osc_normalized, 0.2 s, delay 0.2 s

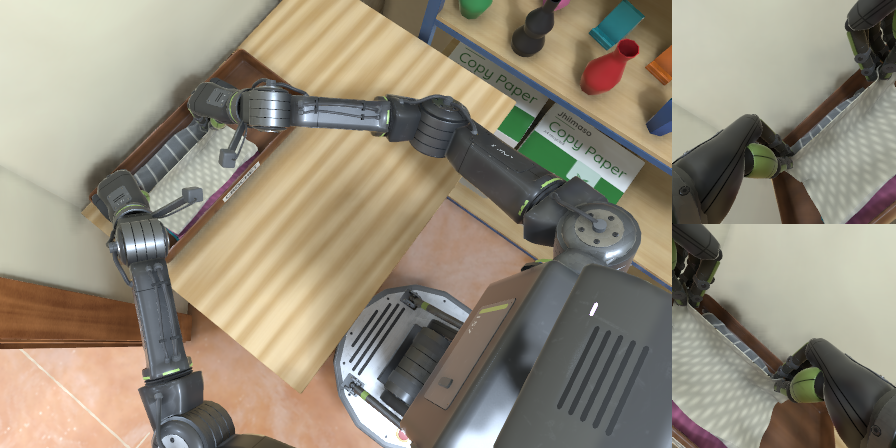R 702 -97 104, 26 4 -97, 95 14 26, 0, tips 15 40 125, 22 53 126, 4 49 127, -13 47 122, -28 49 109. L 714 98 101, 25 -6 -97, -93 25 -25, 0, tips 13 -40 125, 21 -50 125, 4 -49 126, -13 -47 122, -28 -49 109. Base. Camera 258 100 933, 14 -21 -97, -81 -59 1

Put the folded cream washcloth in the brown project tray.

[-0.054, -0.003, -0.021, -0.002, 0.025, -0.001, 1.00, 0.000, 0.000, 0.000, 0.000, 0.000, 0.000, 0.000, 0.000, 0.000, 0.000, 0.000, 0.000, 0.000, 0.000, 0.000, -0.059, -0.004, -0.027, 0.001, 0.033, 0.001, 1.00, 0.000, 0.000, 0.000, 0.000, 0.000, 0.000, 0.000, 0.000, 0.000, 0.000, 0.000, 0.000, 0.000, 0.000, 0.000, 0.000, 0.000, 0.000]
